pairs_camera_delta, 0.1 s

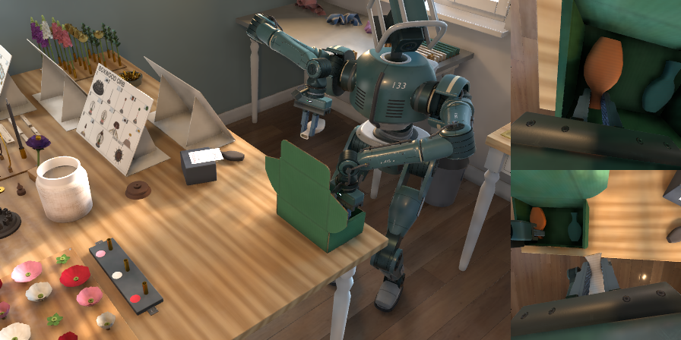R 172 -128 1703, -12 90 42, -81 -34 48, 21. L 271 150 1630, 0 82 58, -62 -46 64, 21. Base. Camera 1109, 0 -82 -57

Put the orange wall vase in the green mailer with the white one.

R: position x=+0 y=+0 z=+0 rotation rx=+0.0 ry=+0.0 rz=+0.0 grip=-9 | L: position x=+0 y=+17 z=+12 rotation rx=-0.1 ry=-0.1 rz=-0.1 grip=-8 | base forward=+0 left=+0 turn_left=+0.0
